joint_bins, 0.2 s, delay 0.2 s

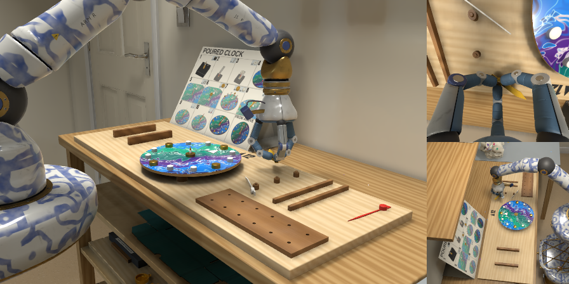R joints 7 46 -7 76 0 60 -74, 598 -132 49, -5 -9 -99, 46 88 -10, 8, tips 0 -11 132, 12 7 132, -11 5 133. Torso joints 491. Base. Camera -52 -783 355, 57 78 -28, 81 -59 -1

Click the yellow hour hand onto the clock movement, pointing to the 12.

111 110 121 158 135 122 175 0 128 129 127 126 127 127 130 127 127 128 128 128 128
